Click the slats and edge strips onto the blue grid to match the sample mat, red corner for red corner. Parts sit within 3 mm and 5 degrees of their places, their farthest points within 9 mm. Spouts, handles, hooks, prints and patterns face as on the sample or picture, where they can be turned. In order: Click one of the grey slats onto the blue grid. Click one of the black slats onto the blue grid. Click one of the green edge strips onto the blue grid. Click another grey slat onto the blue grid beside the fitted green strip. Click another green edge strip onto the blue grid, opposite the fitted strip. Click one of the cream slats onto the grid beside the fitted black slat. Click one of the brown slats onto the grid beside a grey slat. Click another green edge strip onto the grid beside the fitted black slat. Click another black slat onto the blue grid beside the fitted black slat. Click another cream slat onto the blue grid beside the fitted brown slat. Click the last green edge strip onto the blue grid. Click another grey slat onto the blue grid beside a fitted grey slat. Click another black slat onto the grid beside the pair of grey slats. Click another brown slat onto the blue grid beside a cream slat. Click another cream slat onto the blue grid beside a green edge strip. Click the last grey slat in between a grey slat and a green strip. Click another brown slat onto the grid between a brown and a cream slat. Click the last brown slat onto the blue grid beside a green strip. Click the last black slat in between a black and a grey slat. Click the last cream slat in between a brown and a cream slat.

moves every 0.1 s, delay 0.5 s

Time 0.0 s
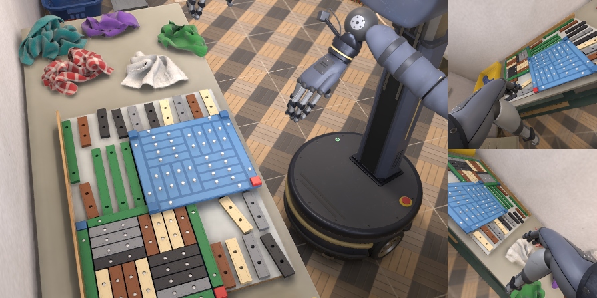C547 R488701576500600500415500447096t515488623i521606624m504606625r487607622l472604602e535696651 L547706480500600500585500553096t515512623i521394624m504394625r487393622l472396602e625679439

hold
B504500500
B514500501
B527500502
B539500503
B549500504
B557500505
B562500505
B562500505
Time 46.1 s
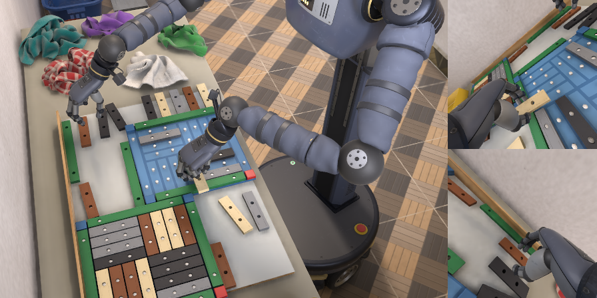C547 R396752514499600499408499460035t515522625i523572626m507572625r490540566l479539559e470698588 L474751468505600502595495532022t515472624i524435625m506435625r490457556l478458551e561696425

Lt501484495i499508498m500508497
hold
Lt501485496m500507497
R501502500 L501501499t501484496
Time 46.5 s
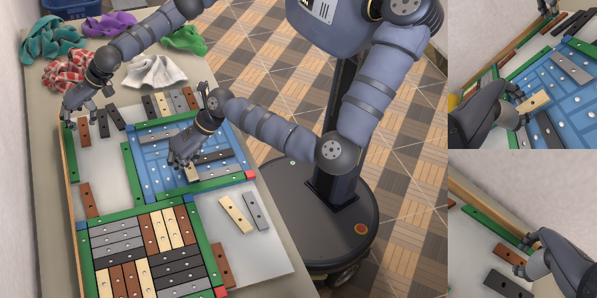C547 R393755513498600499404498472035t515522625i523572626m507572625r490540566l479539559e471700581 L470755476506600502595494531022t515472624i523434625m506434625r490457556l478458551e554699432

R502506500 L501503499t501483495m499508497
R502509501 L501505499499500499500
R501510501 L501506499
R500509500 L500505500t501491498i500504499m500504499
R500508500 L500504500t501500500i501500500m501500500
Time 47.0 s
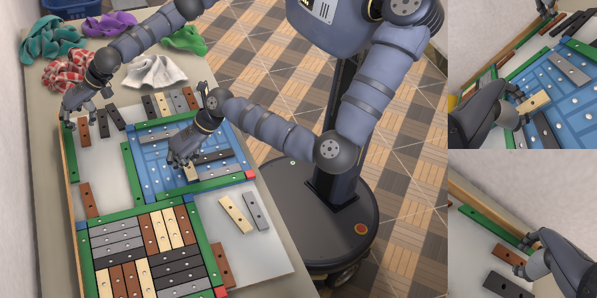C547 R392755513497600499404497472035t515522625i523572626m507572625r490540566l479539559e471700581 L470755476506600502595494531023t515472624i523434625m507434625r490457556l478458551e554699432

R500506500 L500502500t500502500i500498500m501499500
R500505500 Lt500503500i500497500m500497500
R500503500t500507500i500494500m500495500 L501500500501500499500t500504500i499496500m500497500
R500503500t500506500 L502495501501500498500t500506501i500496500m500495500r500501502l500501501
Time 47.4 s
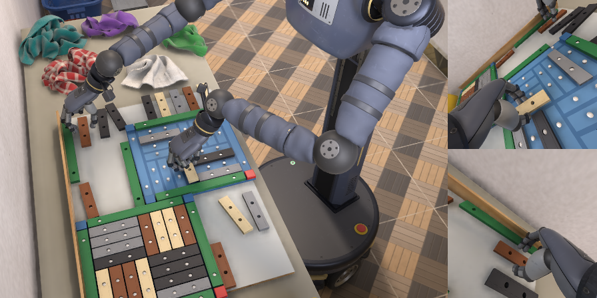C547 R393759513498600499404497472035t515522625i523572626m507572625r490540566l479539559e471701580 L470758476507600501595493531023t515472624i523434625m506434625r490457556l478458551e554699433

Rt500507500i500494500m500495500 L505492502501500498500m500497500r501504503l501503503
R499504500t500505499i500498500m500499500 L512494504502500497500t500503500r500501505l500501504
Rt501513497i500495499m500496499r500500499l500500499 L514500504t500501500r500501504l501501503
Rt502522494i499491497m499492497r500500497l500500498 L508506502501500499500r500498505l501501506
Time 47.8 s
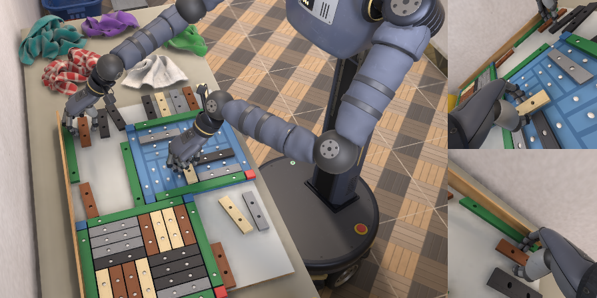C547 R393761513497600499404497472036t515522625i523572626m507572625r490540566l479539559e472702579 L470758476507600501595493531027t515473624i524431626m506431625r490457556l478458551e554699433

R499503500t503528491i499488496m499489496l501500497 L503510501r500501505
R499500500t503525493m499492497r500500497 L500512500r500501504
R499496500m500492497r500500497l501501497 L501517500
R499490500t502522493r500500497 L503520500m500497501r500500501
